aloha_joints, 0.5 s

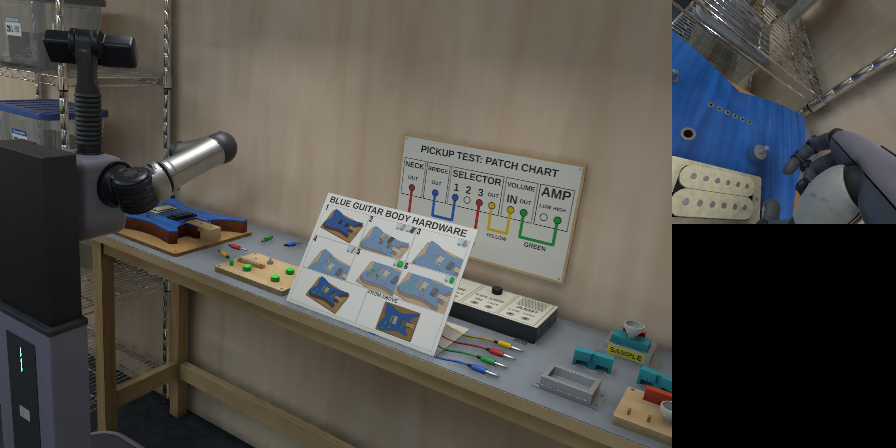R joints 110 12 71 93 -89 -40 31, 476 172 95, 0 2 -100, 56 83 2, 17, tips 14 19 90, 14 60 91, 5 37 57, -8 34 51. Torso joints 775. Base. Camera -936 -1417 655, 80 52 -28, 56 -82 8
[1.925, 0.201, 1.240, 1.628, -1.550, -0.700, 0.533, 0.21, 0.014, 0.019, 0.090, 0.014, 0.060, 0.091, 0.005, 0.037, 0.057, -0.008, 0.034, 0.051, 0.775, 0.000, 0.000, 0.000]

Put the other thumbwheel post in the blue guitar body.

[2.029, 0.703, 1.173, 2.031, -1.568, -0.729, 0.446, 0.20, 0.014, 0.019, 0.090, 0.014, 0.060, 0.091, 0.005, 0.037, 0.062, -0.008, 0.033, 0.056, 0.775, 0.000, 0.000, 0.000]
